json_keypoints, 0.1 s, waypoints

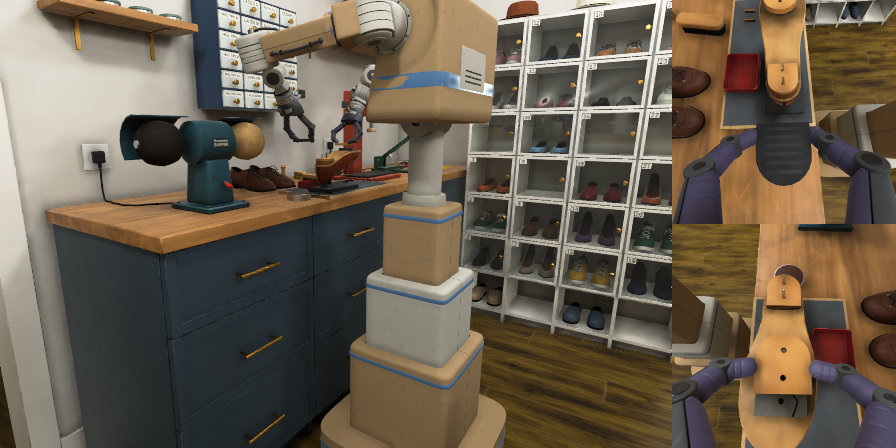R 432 -189 1085, 1 58 -82, 100 -1 0, 46, tips 0 -32 131, 0 30 131. L 430 40 1108, 0 -57 -82, -100 -1 0, 47, tips 0 31 146, 0 -32 146. Base. Camera -510 1153 1135, 57 -79 -22, -81 -59 0
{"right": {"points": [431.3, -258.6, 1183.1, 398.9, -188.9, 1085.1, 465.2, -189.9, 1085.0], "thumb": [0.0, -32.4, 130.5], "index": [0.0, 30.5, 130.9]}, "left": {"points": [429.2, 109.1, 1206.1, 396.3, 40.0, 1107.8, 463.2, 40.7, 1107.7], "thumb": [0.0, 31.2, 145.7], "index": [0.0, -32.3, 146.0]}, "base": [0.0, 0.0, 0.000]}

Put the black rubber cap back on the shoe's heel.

{"right": {"points": [430.5, -219.1, 1183.7, 406.2, -149.8, 1085.3, 458.3, -150.6, 1085.7], "thumb": [0.0, -24.4, 127.6], "index": [0.0, 17.5, 125.9]}, "left": {"points": [429.3, 109.2, 1206.1, 403.6, 40.1, 1107.8, 456.0, 40.7, 1107.7], "thumb": [0.0, 1.1, 134.7], "index": [0.0, 12.6, 125.1]}, "base": [0.8, 0.7, 0.000]}
